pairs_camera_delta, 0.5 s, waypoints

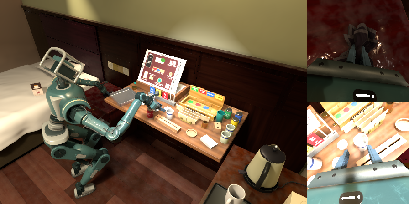R 64 42 1428, 71 36 60, 37 53 -76, 56. L -512 -93 2284, 55 53 65, 39 53 -76, 14. Base. Camera 1239, 0 -82 -57

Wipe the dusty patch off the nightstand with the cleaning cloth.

R: position x=+1 y=-2 z=+2 rotation rx=-0.2 ry=-0.1 rz=+0.1 | L: position x=-53 y=-7 z=+46 rotation rx=-0.7 ry=-1.3 rz=+1.7 grip=-7 | base forward=+0 left=+0 turn_left=+0.0
